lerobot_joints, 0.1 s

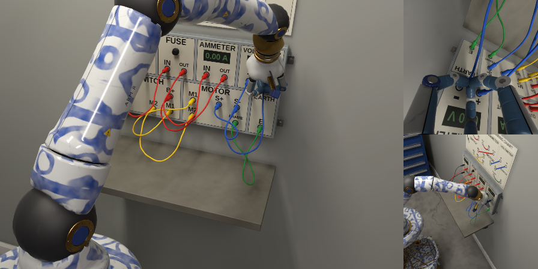R joints 17 29 -10 78 33 46 -130, 671 -191 1090, 57 8 -82, 1 99 10, 0, tips 0 -12 133, 5 1 134, -6 3 134. Torso joints 519. Base. Camera -290 -312 1456, 85 25 -47, 30 -95 5
{"j1.pos": 17.3, "j2.pos": 29.1, "j3.pos": -10.3, "j4.pos": 78.5, "j5.pos": 32.7, "j6.pos": 46.5, "j7.pos": -129.6, "grip.pos": 0, "thumb_x.pos": 0.0, "thumb_y.pos": -11.7, "thumb_z.pos": 132.9, "index_x.pos": 4.7, "index_y.pos": 1.3, "index_z.pos": 133.8, "middle_x.pos": -5.8, "middle_y.pos": 3.2, "middle_z.pos": 134.1, "t1.pos": 518.9, "forward.pos": 0.0, "left.pos": 0.0, "turn_left.pos": 0.0}

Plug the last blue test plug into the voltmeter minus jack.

{"j1.pos": 17.2, "j2.pos": 30.5, "j3.pos": -10.3, "j4.pos": 76.0, "j5.pos": 32.5, "j6.pos": 47.2, "j7.pos": -128.9, "grip.pos": 0, "thumb_x.pos": 0.0, "thumb_y.pos": -4.6, "thumb_z.pos": 128.5, "index_x.pos": -7.1, "index_y.pos": -3.8, "index_z.pos": 125.8, "middle_x.pos": 5.1, "middle_y.pos": -2.7, "middle_z.pos": 125.2, "t1.pos": 518.9, "forward.pos": 0.1, "left.pos": 0.0, "turn_left.pos": 0.0}
